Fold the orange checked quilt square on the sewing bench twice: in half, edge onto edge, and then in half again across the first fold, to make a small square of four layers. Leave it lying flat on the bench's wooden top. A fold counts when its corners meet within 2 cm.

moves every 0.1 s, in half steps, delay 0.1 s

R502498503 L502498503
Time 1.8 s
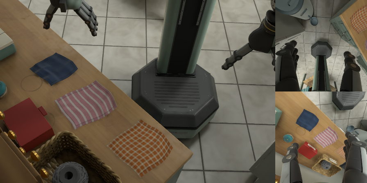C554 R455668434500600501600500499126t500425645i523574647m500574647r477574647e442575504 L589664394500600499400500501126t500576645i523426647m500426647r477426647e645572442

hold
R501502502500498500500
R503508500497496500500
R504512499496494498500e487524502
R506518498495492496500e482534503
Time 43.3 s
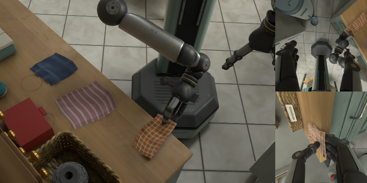C554 R536732390452549427528587540000t500489645i523508647m500507647r477508647e487667454 L590664394500600499400500501126t500576645i523426647m500426647r477426647e645572442

R508498511t500505500i500495500m500494499r500494500
R505498506t500506500i500495500m500494499r500495500
Rt500503499i500499500m500496498r500498499
Rt500507497i500498499m500492497r500497499
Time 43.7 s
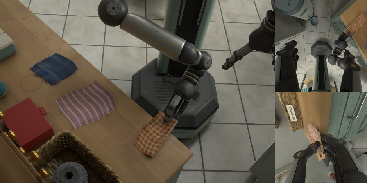C554 R537732392452549427528587540000t500490646i523503647m500507649r477501647e487668454 L590664394500600499400500501126t500576645i523426647m500426647r477426647e645572442

Rt500511495i500496498m500490496r500495498
Rt500512495i500495498m500489496r500495498
hold
hold
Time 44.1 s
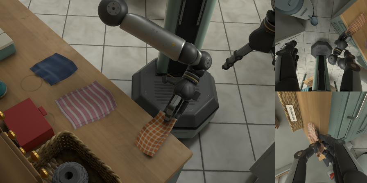C554 R537732392452549427528587540000t500491646i523498645m500508649r477496645e487667454 L590664394500600499400500501126t500576645i523426647m500426647r477426647e645572442

hold
hold
R501484502510500493500
R499468498521500484500
R495464496524500482500
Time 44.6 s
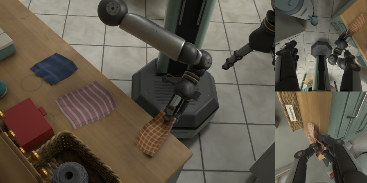C554 R538729391455557432533582546000t500492646i523498645m500508649r477496645e484671459 L590664394500600499400500501126t500576645i523426647m500426647r477426647e645572442

R495466494524500482500
R496468491524500482500
R493470488522500483500
R490472483522500483500m500487495
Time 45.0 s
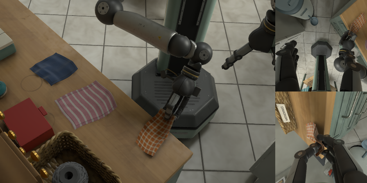C554 R536724390462573443542568559000t500492646i523498645m500508649r477496645e486684474 L589664395500600499400500501126t500576645i523426647m500426647r477426647e645572442

R488472481522500483500
R487474482522500483500
R486474485522500483500e584526512
R485476484522500483500
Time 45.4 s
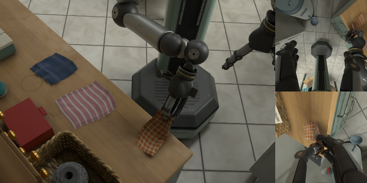C554 R533719386475588460551547572000t500492646i523498645m500509650r477496645e504694481 L590664394500600499400500501126t500576645i523426647m500426647r477426647e645572442

R486478481522502483500
R483482478522502483500
R481488474524500485500
R471502464525500484500
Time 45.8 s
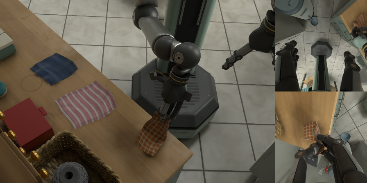C554 R530716381487596477557526578000t500492645i523498645m500509650r477496645e521692475 L590664394500600499400500501126t500576645i523426647m500426647r477426647e645572442

R464516455522500483500
R468530457516500488500
R473540463508500494500
R474536472503500498500
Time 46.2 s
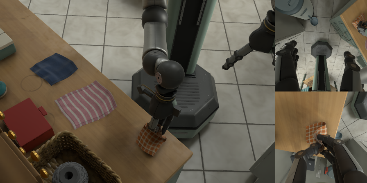C554 R523723372497599490558510581000t500493645i523498645m500509650r477496645e522685464 L590664394500600499400500501126t500576645i523426647m500426647r477426647e645572442

R481526477503500498500
R484516479503500498500
R488510484505500496500
R492504493
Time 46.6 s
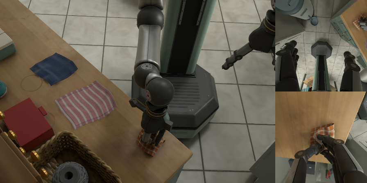C554 R520728367499600494558505581000t500493645i523498645m500509650r477496645e518680459 L590664394500600499400500501126t500576645i523426647m500426647r477426647e645572442

hold
hold
hold
hold
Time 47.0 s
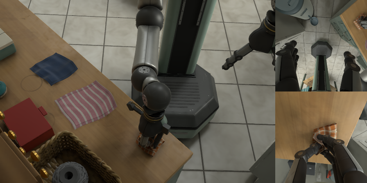C554 R520728367500600494558505581000t500493645i523498645m500509650r477496645e518680458 L590664395500600499400500501126t500576645i523426647m500426647r477426647e645572442

R507486510
R513474518
R518476524
R518486524
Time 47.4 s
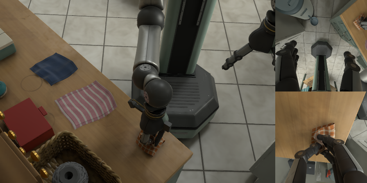C554 R521725369500600494558505581000t500493645i523498645m500509650r477496645e521682460 L589664394500600499400500501126t500576645i523426647m500426647r477426647e645572442

R507502512
R496512498
R491516492
R493516490
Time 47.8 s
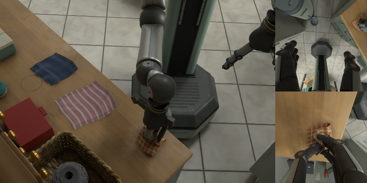C554 R522726370499600494558505581000t500493645i523498645m500509650r477496645e521682461 L590664394500600499400500501126t500576645i523426647m500426647r477426647e645572442

R495508496
hold
hold
hold
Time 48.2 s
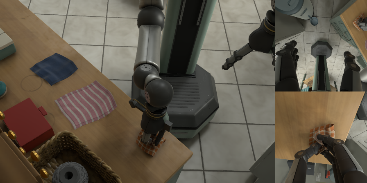C554 R521728370499600494558505581000t500493645i523498645m500509650r477496645e520682460 L590664395500600499400500501126t500576645i523426647m500426647r477426647e645572442

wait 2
R500498500t500508496i500501500m500488495r500501500
R498498497t500506498i500503501m500491496r500504501
R496498495t500499499i500509502m500497497r500510502
R498496497t500501500i500506502m500496497r500508502
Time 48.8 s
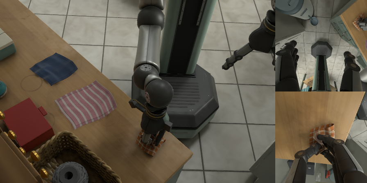C554 R521728369500600494558505581000t500493645i523501646m500509650r477500645e519681460 L590664394500600499400500501126t500576645i523426647m500426647r477426647e645572442

R498492497t500497499i500507501m500499496r500509501
R496488498t500499500i500503501m500497497r500504501
R497480500t500496500i500505500m500500497r500505500
R498472501i500502500m500499498r500502500
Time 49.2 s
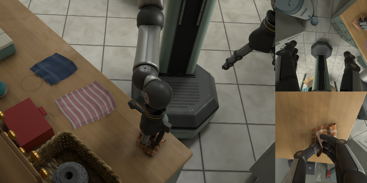C554 R520726368499600494558505581000t500491645i523507647m500508647r477507647e519680458 L590664394500600499400500501126t500576645i523426647m500426647r477426647e645572442

R501464502t500494500i500505500m500504499r500505500
R504456505t500498500i500502500m500502501r500502500
R510446510493500500500t500496500i500505500m500505502r500505500
R515440516486500501500t500499500i500502500m500503501r500502500
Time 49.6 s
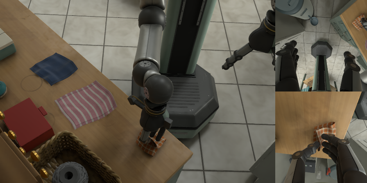C554 R520718368500600493558506581006t500486645i523510647m500511646r477511647e522680458 L590664394500600499400500501126t500576645i523426647m500426647r477426647e645572442

R519444526483498500500t500496500i500505500m500505501r500505500
R519448533483498500500t500499500i500502500m500502500r500501500
R520454540483498500500t500496500i500504500m500504500r500504500
R521456549486498501500t500499500i500501500m500501500r500501500
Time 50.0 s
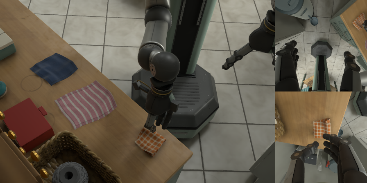C554 R524706373499598480558517580013t500484645i523514647m500515647r477514647e529685466 L590664395500600499400500501126t500576645i523426647m500426647r477426647e645572442

R521460559486498501500t500496500i500504500m500504500r500505500
R520462567486498501500t500499500i500501500m500501500r500501500e516532555
R522468576487498502500t500496500i500504500m500504500r500504500e498538564
R522474576488498501500t500493500i500507500m500507500r500506500e485536564
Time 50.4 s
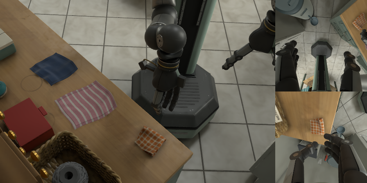C554 R529697388499595468556528578018t500481645i523517647m500517647r477517647e533693479 L590664394500600499400500501126t500576645i523426647m500426647r477426647e645572442

R513484550t500490500i500510500m500510500r500510500e486520538
R504494519t500488500i500511500m500511500r500511500
Rt500488500i500512500m500512500r500512500
Rt500491500
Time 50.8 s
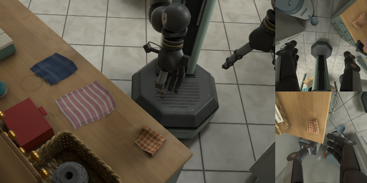C554 R531695395499594465556530578042t500470645i523529647m500529647r477529647e531696484 L590664394500600499400500501126t500576645i523426647m500426647r477426647e645572442

hold
hold
hold
hold
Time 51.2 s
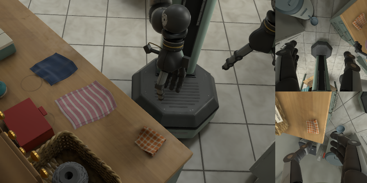C554 R531695395499594465556529578052t500465645i523534647m500534647r477534647e531696484 L590664395500600499400500501126t500576645i523426647m500426647r477426647e645572442

hold
hold
hold
hold
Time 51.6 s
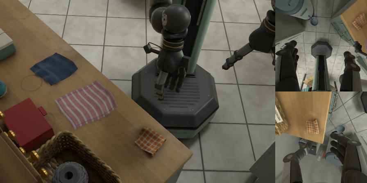C554 R531695394499594465556529578052t500465645i523534647m500534647r477534647e531696484 L590664394500600499400500501126t500576645i523426647m500426647r477426647e645572442

hold
hold
hold
hold
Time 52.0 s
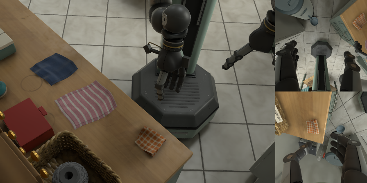C554 R531695394499594465556529578052t500465645i523534647m500534647r477534647e531696484 L590664395500600499400500501126t500576645i523426647m500426647r477426647e645572442

done
